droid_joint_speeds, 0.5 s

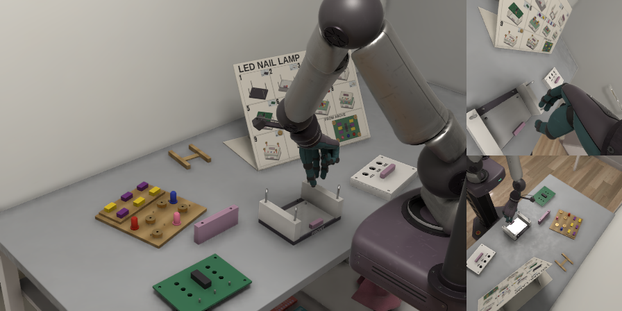R joints -51 39 -49 124 -19 33 92, 398 -60 134, -19 -6 -98, 32 -95 0, 26, tips 15 26 124, 24 67 125, 6 67 125, -10 42 63, -22 40 56. Torso joints 702. Base. Camera -356 961 891, 62 -61 -49, -69 -73 3

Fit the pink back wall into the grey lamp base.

[-0.44, -0.05, -0.09, 0.15, -0.38, -0.61, -0.09, 0.73, 0.000, 0.000, 0.000, 0.000, 0.000, 0.000, 0.000, 0.000, 0.000, 0.000, -0.002, 0.003, 0.000, 0.000, 0.004, 0.000, 0.000, 0.000, 0.000]
